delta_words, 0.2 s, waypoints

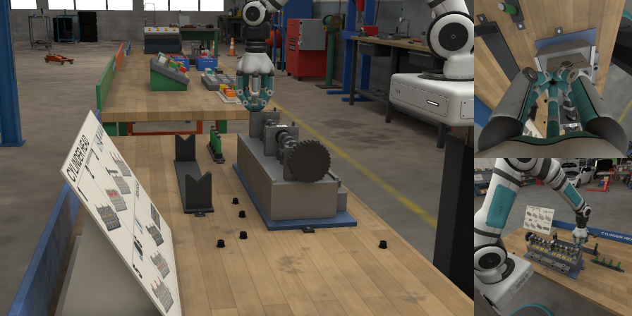R 53 273 1576, 0 100 0, 56 0 -83, 12, tips 0 -14 147, 12 -5 147, 8 11 147, -8 12 146, -13 -4 147. Base. Camera 466, 0 26 96, 100 -1 0

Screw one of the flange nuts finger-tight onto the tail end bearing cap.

R right 0 cw 26 close 12t500513492i483506488m488485488r511484489l519506488 B500500500
